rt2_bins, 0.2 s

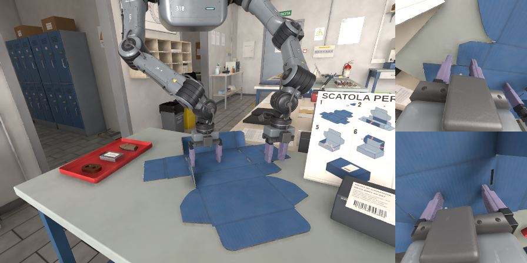R 405 -52 15, 0 0 -100, 2 -100 0, 94. L 489 189 33, 0 -5 -100, 2 -100 5, 44. Base. Camera 1039 -203 377, -92 18 -35, 20 98 -4

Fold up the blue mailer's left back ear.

0 128 128 128 128 128 128 1 128 128 122 124 128 128 135 128 128 128
